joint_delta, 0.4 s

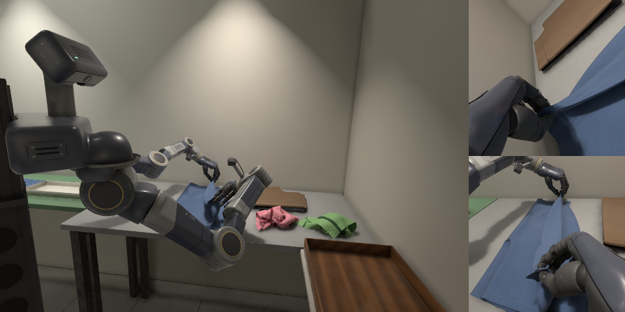R joints 25 57 -49 69 93 -83 -2, 509 -12 876, -54 49 -68, 68 74 -1, 0, tips 15 44 122, 23 58 126, 4 57 126, -12 50 122, -28 52 109. L joints 10 76 51 28 -8 -76 -78, 727 327 834, 17 1 -99, -74 66 -12, 0, tips 16 -46 121, 18 -59 126, 4 -58 125, -13 -53 122, -27 -55 110. Torso joints 452. Base. Camera -60 -797 1259, 63 75 -21, 77 -64 2

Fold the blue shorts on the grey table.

R486506511567505505597500t505530484i496478490m501488495r500500500l500500500 L511517511528490439492500t504473485i502523491m501509496r500501500l500500500 B500500500
